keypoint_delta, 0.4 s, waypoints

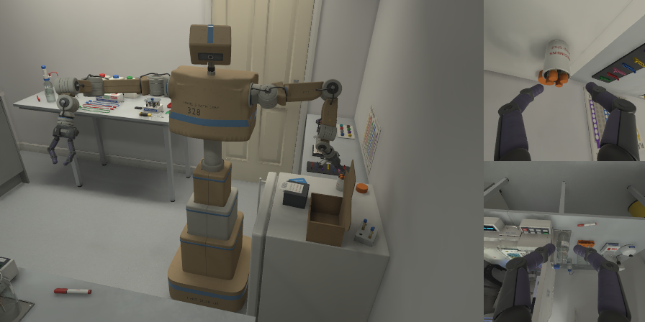R -709 693 1171, -10 87 -49, 98 1 -19, 29, tips 0 -23 146, 0 23 146. L 553 891 1485, 58 79 18, -32 2 95, 69, tips 0 43 146, 0 -42 146. Base. Camera 991, 2 49 87, 100 -4 0

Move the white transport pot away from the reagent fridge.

R500500500t500500500i500501500 L501491502499504499494505488t500500500i500498500 B500500500
